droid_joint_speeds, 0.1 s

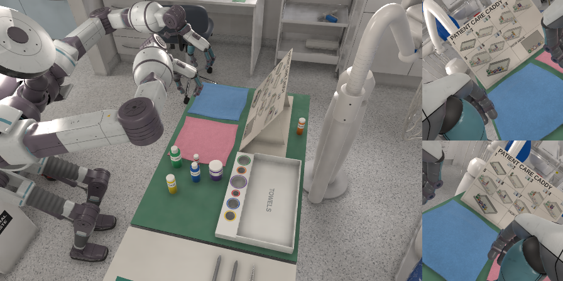R joints 134 1 -90 100 61 -100 105, 658 261 131, 2 -1 -100, 99 -14 2, 38, tips 21 29 153, 30 87 155, 6 87 154. L joints 98 82 -51 111 83 -63 10, 703 460 137, 4 0 -100, -95 31 -4, 38, tips 21 -29 153, 30 -87 154, 6 -88 154. Torso joints 282. Base. Camera 838 -870 999, -6 69 -73, 100 4 -4

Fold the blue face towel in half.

[-0.13, -0.07, -0.10, -0.09, -0.12, 0.01, 0.10, 0.68, 0.000, 0.000, 0.000, 0.000, 0.000, 0.000, 0.000, 0.000, 0.000, -0.19, 0.02, -0.06, -0.04, 0.00, 0.24, -0.15, 0.68, 0.000, 0.000, 0.000, 0.000, 0.000, 0.000, 0.000, 0.000, 0.000, 0.000, 0.000, 0.000, 0.00]
